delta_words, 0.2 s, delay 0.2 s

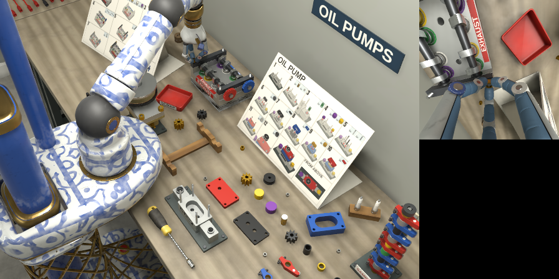R -52 1118 1403, 0 100 0, -98 0 20, 7, tips 0 -12 147, 10 6 147, -10 6 146. Base. Camera 1236, 0 74 67, 100 -1 0

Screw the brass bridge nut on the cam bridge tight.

R left 1 up 1 cw 50 close 7t500514493i483490490m515491491 B500500500
